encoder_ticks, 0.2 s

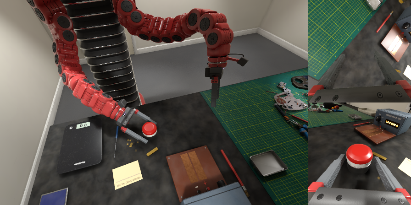R joints -42 7 18 17 74 -11 134, 666 158 827, 57 72 -40, 78 -62 0, 80. L joints 7 15 28 17 57 -33 -153, 647 449 917, 44 -5 -89, 67 -65 37, 80. Torso joints 692. Camera 962 133 1356, -64 12 -76, 25 97 -5
1570,2123,2249,2237,2894,1925,3567,80,2122,2222,2366,2244,2702,1673,306,80,692

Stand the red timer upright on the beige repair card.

1592,2125,2228,2231,2913,1927,3502,80,2122,2222,2366,2244,2702,1673,306,80,692
